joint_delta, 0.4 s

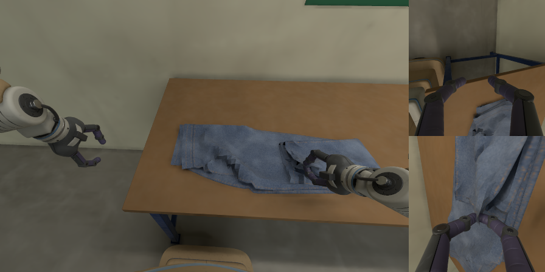R joints 119 53 -145 144 -36 -53 -31, 385 -291 882, 66 9 -74, -74 -9 -67, 0, tips 0 -6 143, 0 7 145. L joints 123 58 -117 133 -72 -8 -18, 378 334 921, 34 0 -94, 94 0 34, 39, tips 0 28 146, 0 -27 147. Torso joints 453. Base. Head 3 49. Camera 103 4 1319, 66 4 -75, 6 -100 0

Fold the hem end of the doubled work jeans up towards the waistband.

R518303466500406501810500t500525484i500461470 L501501500501500500500499t500499500i500500500 B500500500
